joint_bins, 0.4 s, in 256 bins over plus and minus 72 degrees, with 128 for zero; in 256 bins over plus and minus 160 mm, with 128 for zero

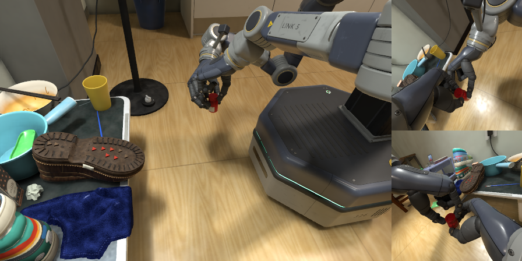R joints 21 14 -14 98 63 -85 5, 446 -50 362, -27 79 -54, 94 33 0, 20, tips 17 28 124, 25 64 126, 6 62 125, -10 43 56, -22 42 51. L joints 17 102 -106 103 68 -52 62, 444 -44 392, -5 3 -100, -81 59 6, 12, tips 15 -28 125, 15 -66 126, 7 -43 74, -10 -40 66, -22 -39 59. Torso joints 10. Camera 603 472 794, -15 -68 -71, -98 18 3

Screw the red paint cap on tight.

128 128 128 128 128 128 128 14 128 128 128 128 128 128 128 128 128 128 128 128 128 128 128 130 127 128 128 129 131 123 0 130 119 124 130 136 124 128 128 125 128 128 126 129 128 126 128
